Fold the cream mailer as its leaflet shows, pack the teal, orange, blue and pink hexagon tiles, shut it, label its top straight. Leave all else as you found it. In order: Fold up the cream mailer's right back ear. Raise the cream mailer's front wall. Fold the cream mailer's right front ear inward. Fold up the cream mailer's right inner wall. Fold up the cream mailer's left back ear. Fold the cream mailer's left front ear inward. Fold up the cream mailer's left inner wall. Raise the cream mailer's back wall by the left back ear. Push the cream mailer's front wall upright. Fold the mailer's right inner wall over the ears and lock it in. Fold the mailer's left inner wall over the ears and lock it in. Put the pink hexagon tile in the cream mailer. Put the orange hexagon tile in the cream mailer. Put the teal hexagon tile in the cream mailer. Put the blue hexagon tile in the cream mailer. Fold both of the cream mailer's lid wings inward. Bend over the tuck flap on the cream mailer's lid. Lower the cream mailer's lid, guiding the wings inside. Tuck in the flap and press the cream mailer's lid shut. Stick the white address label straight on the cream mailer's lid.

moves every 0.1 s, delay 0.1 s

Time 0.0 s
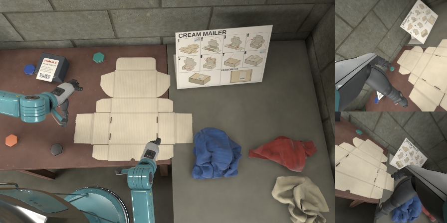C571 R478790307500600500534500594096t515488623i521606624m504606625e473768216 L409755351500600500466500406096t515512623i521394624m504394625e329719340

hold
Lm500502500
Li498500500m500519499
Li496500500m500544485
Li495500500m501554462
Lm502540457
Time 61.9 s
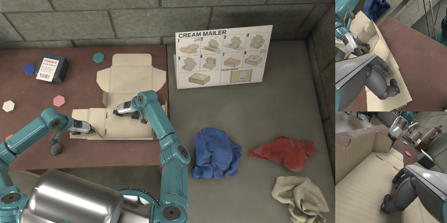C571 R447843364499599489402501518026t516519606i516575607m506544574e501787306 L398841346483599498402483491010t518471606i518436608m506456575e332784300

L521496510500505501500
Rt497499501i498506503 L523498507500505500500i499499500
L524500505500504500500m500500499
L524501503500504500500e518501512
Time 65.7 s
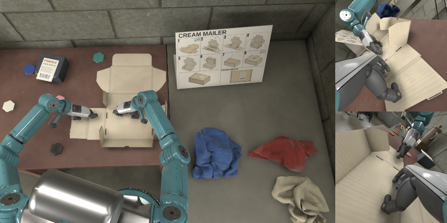C571 R447843365499599489402501517026t516518606i516576607m506544574e501787306 L395840365501600500400501491026t517481606i516425608m506456574e337784304

Rt500503499i500496499m500500497 L464500512501497491500
Rt500504500i500495500 L465502506501497492500
Rm500500497 L480509502500498495500
Ri500499500m500500497 L499514501
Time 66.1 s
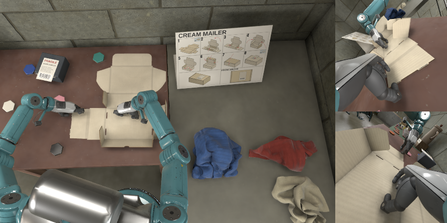C571 R447844365500599489402502518023t517520606i517572606m507544571e501787306 L383841368512599502402512487026t517481606i516425608m506456574e333784301

Rt499502500i500501501m500500497 L509511501
Rt499501500m500500497 L509505501
Rt499500501m500500499 L509504501
Rt499499501i499502502m500500501 L509503501
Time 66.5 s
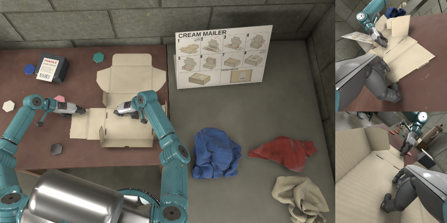C571 R447844365500599489402502518022t517521605i517572606m507544568e501787306 L386843368512599502402512487026t517482606i516425608m506456574e335786302

Rm500500502 L507503500
Rm500500503 L506503500t500499500
Rt499499501 L506500500
Rm500500502 L506497500t500498500
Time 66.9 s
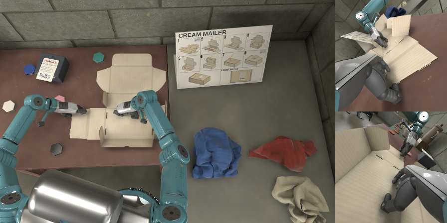C571 R447844365500599489402502518022t517520606i517572606m507544570e501787306 L387843368511599502402512487028t517483607i516425608m506456574e335786302

L507492500
Rm500500501 L508487500t500496499
Rm500500501 L510485500t500495498e496493502
L512484500
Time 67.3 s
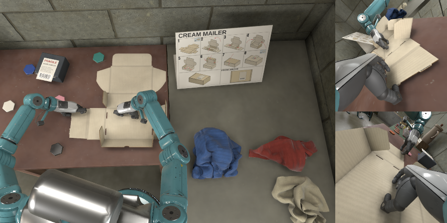C571 R447844365500599489402502518023t517520606i517571606m506544572e501787306 L388838368512599502402512487029t516485608i516425608m506456574e334784302

Rt499499501 L515483501t501494497
Rm500500501 L517483500t500499500i500502500
L520484500499500500500t500496500i500504499
L521487500t500497500m500500498
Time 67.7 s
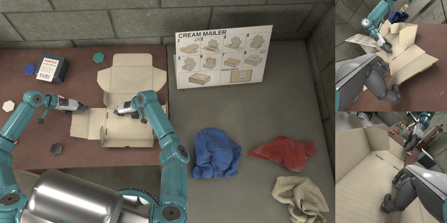C571 R447844365500599489402502518023t517520606i517571606m506544573e501787306 L392830368511599502402511487029t516486608i517427607m506456574e333781304

L523489499m500500497
L526492499500501500500
L528496499m500500498
L528502499t500495499i500502500
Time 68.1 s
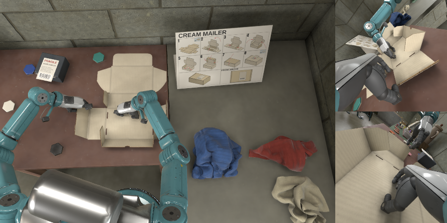C571 R447844365500599489402502518023t517520606i517572606m506544573e501787306 L399825368510599502401510487027t516484607i517429607m506456571e335780306

L525510500t501494499i501504500m500500499
L520517500t501495499i501505499m500500498
L515520500499500500500t501497500i501505499
L510519499t500499501i500506499
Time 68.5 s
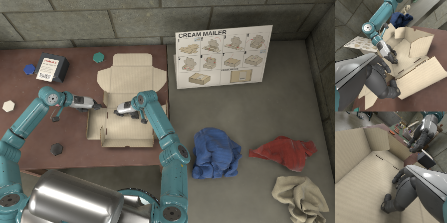C571 R447844365500599489402502518023t517520606i517572606m506544573e501787306 L410826368510599502401511487011t517471603i518434606m506456569e341783309

L505515499t500500502i500505499
Lt500499501i500503500
L501501501i500502501m500500501
Lt501499501i500502501
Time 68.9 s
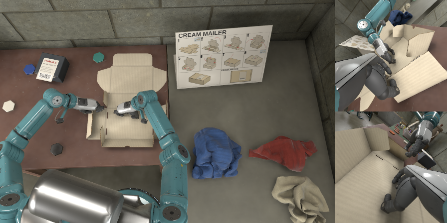C571 R447844365500599489402502518023t517520606i517572606m506544573e501787306 L411830367510599502401510487009t517472605i518439606m506456569e342784308

L499501501t501498500
L494500501500502501500t501497500i500502500m500500501
L488500501499504502500i500502500
L485499501499504502500t500498500i500503500
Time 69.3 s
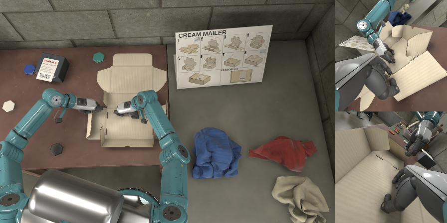C571 R447844365500599489402502518023t517520606i517572606m506544573e501787306 L409830367509600501401509489006t517469605i518441607m506456570e342784308

L484500501500504502500t500498500
L484500501500505503500t500498500i500503499
L486500500500505503500t500497500i500503499
L491499500t501496499i501504499
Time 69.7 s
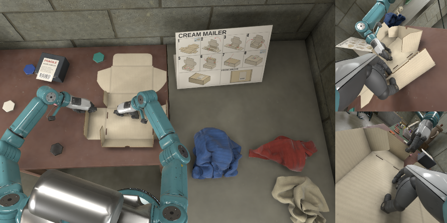C571 R447844365500599489402502518023t517520606i517572606m506544573e501787306 L402829367506600501400506496002t518467605i519444606m506456570e340782309

L497496501499501501500t501496499i501504499
L503490502499500503500t501495498i501504499m500500499
L507484501500500506500t500495498i500504499
L510478501500500505500t500495499i500504499
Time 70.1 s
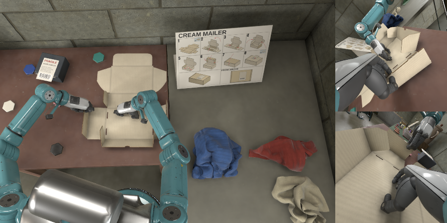C571 R447844365500599489402502518023t517520606i517572606m506544573e501787306 L402826367502600500400502497000t518463604i520448606m506456569e339780309

L512474501t500494498i501505498m500500499
L516474501t500493497i501506497
L520476501t501492497i502507496m500500499
L527479501500500502500t501492496i502508495e514490515
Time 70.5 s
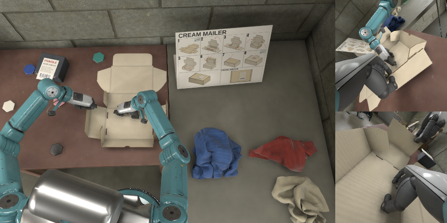C571 R447844365500599489402502518023t517520606i517572606m506544573e501787306 L409814367499600500400499497000t518462605i521448607m506456568e342776314

L533485501499500504500t501491496i500509495m500500499
L544492501499500508500t501490495i500510494
L548498502500500512500t502489494m500500499
L533501502500500509500i502511492
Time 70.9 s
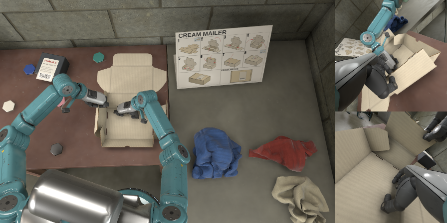C571 R447844365500599489402502518023t517520606i517572606m506544573e501787306 L423810366489599499401489497000t518462606i519448608m506456567e351773320

L511502502t501491495i502509494
L495501502t501497499i501503498
L490499502t500501500i500499500
L488494502t500501500
